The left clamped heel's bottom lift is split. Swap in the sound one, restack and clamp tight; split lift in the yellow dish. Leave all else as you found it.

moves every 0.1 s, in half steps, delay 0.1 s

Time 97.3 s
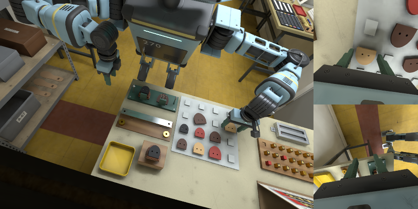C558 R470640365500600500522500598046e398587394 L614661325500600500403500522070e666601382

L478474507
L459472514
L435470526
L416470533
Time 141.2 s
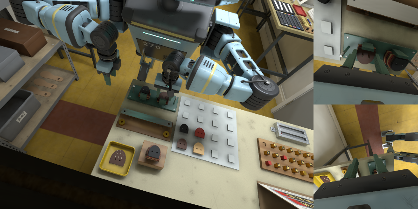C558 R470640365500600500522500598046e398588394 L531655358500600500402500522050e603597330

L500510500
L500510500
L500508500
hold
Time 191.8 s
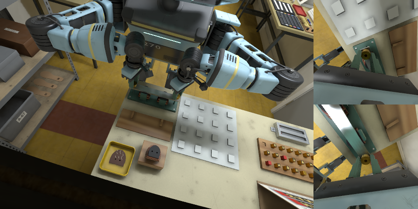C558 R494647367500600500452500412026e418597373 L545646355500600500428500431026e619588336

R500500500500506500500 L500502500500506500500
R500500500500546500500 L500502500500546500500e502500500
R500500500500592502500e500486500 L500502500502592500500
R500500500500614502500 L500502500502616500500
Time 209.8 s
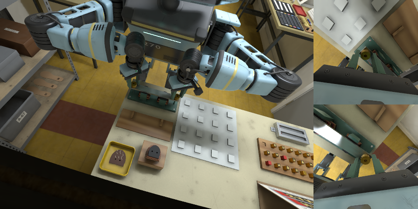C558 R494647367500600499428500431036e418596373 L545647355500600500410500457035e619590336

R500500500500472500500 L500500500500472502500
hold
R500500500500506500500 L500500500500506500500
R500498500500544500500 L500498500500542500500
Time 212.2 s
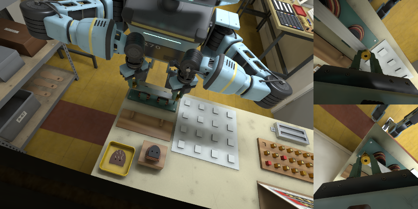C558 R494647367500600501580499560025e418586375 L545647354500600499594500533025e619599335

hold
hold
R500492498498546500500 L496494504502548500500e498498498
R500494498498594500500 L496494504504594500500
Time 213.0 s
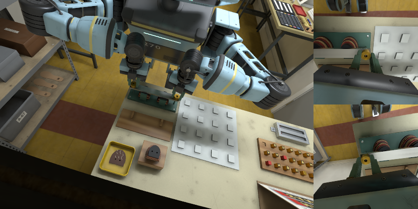C558 R494647367500600500597500476025e418583375 L545647354500600500586500448025e619600335

R500494498498596502500 L498494504502598498500
R500494498498580502500 L498494504502582500500
R500494498500562500500 L498494502502562500500
R500494498500546500500 L498494502502546500500e498496498
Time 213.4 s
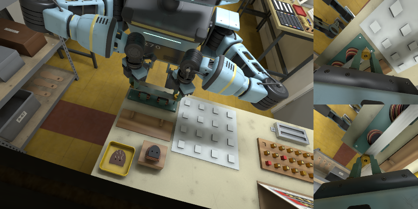C558 R494647367500600500563500422025e419580376 L545647354500600500536500407025e619602334

R500494498498534500500e502484504 L498496502500534500500
R500492498498524500500 L498496502500524500500
R500494498500514500500 L500496502500514500500
hold
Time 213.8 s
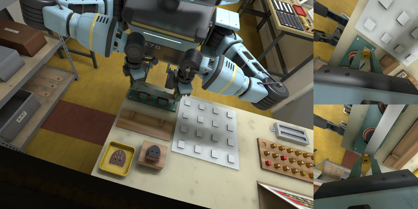C558 R494647367500600500545500411025e419578376 L545647354500600500516500401026e619602334

hold
R500500500500500500500 L500500500500500500500
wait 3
R500500500500500500515 L500500500500500500514
hold
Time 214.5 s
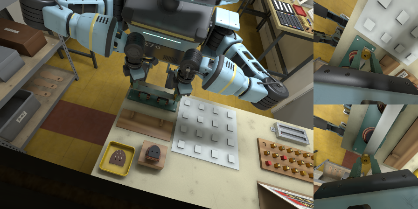C558 R494647367500600500544500410025e419578376 L545647354500600500515500401026e619602334

hold
hold
L500498500
R500486500500502500500 L500488502500502500500
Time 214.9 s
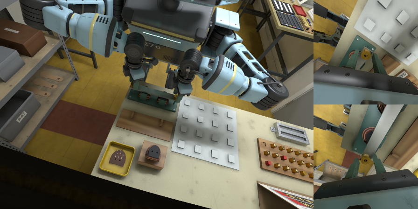C558 R494647367500600500544500410040e419578376 L545647354500600500515500401040e619602334

R500470498500502500540 L500472502500502500540
R500446498500502500540 L500450500500500500540
R500426500500500500540 L500428500500500500540
R500418500500500500540 L498418500500500500540
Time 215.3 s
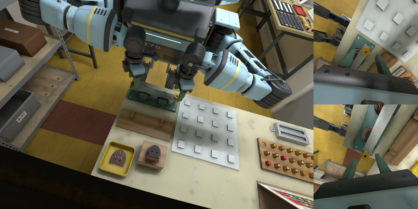C558 R494639367500600500543500410062e419575378 L545639355500600500514500401066e618599334

R500418500500500500540e503480510 L498418500500500500537e492448502
R500434500500500500527e503464518 L500436498
R500458500 L500458498
R500478500 L500478500
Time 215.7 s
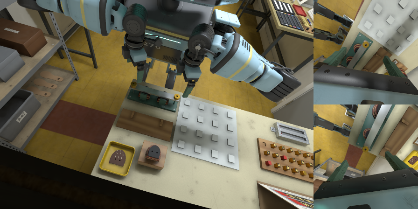C558 R494623367500600500543500410110e419568381 L545623355500600500514500401110e617589335

hold
hold
hold
hold
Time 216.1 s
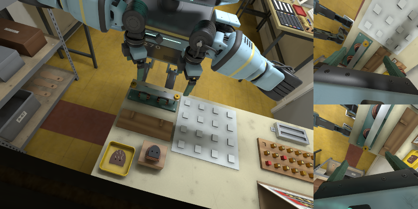C558 R494622367500600500543500410110e419566382 L545622355500600500513500401110e617587335

hold
hold
hold
hold
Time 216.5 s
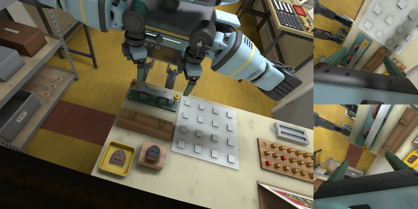C558 R494622367500600500543500410110e419566382 L545622355500600500513500401110e617587335

hold
hold
hold
hold
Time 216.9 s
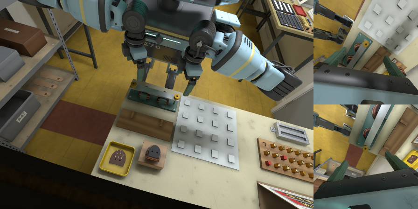C558 R494622367500600500543500410110e419566382 L545622355500600500513500401110e617587335

done
